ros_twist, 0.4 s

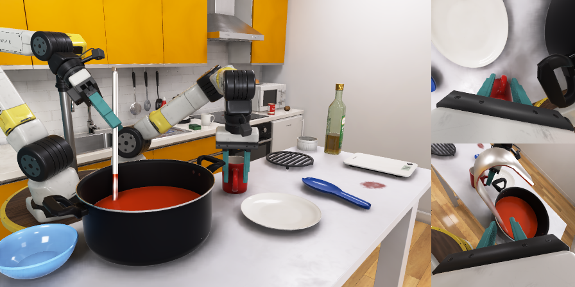R 412 -75 1243, 62 29 -73, 76 -48 45, 36. L 602 174 1086, -10 10 -99, -74 -67 0, 42. Camera 1145 -448 1408, -68 68 -26, 70 71 1

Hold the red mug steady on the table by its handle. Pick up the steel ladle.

right_twist: {linear: {x: 0.009, y: 0.007, z: -0.006}, angular: {x: 0.00, y: 0.01, z: 0.00}}
right_gripper: {position: 0.000}
left_twist: {linear: {x: -0.002, y: 0.002, z: -0.014}, angular: {x: 0.00, y: 0.00, z: 0.00}}
left_gripper: {position: 0.002}
